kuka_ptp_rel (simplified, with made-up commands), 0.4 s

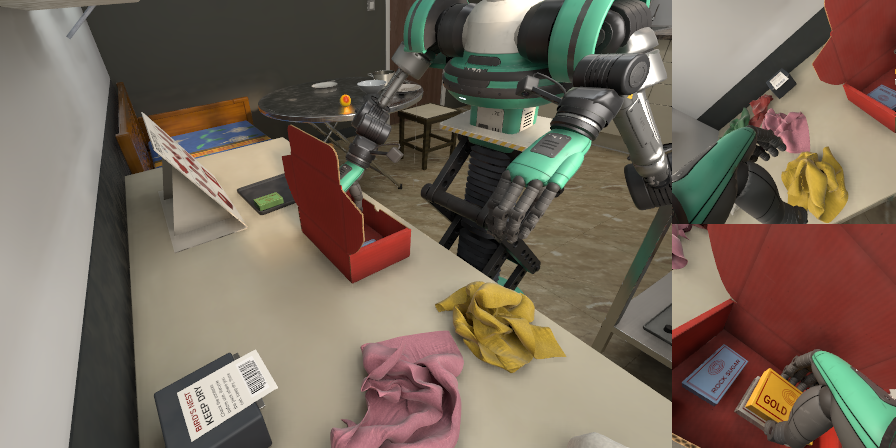R joints 35 23 -52 107 8 -87 56, 485 -41 854, 0 0 -100, 100 -4 0, 51, tips 15 12 124, 21 78 125, 4 79 125, -13 78 122, -28 90 109. L joints 1 33 21 137 41 -99 10, 392 319 993, 0 -1 -100, -100 5 0, 78, tips 15 0 124, 21 -93 125, 4 -93 125, -13 -94 121, -27 -95 107. Torso joints 288. Base. Camera 857 562 1298, -42 -73 -54, -84 54 -8

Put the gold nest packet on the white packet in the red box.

R: PTP_REL {A1 -0.75, A2 -0.06, A3 -0.39, A4 -1.11, A5 -0.77, A6 1.54, A7 0.32}
R: GRIP(36.8)
L: PTP_REL {A1 0.04, A2 0.01, A3 -0.06, A4 -0.03, A5 -0.03, A6 0.00, A7 0.02}
L: GRIP(77.7)
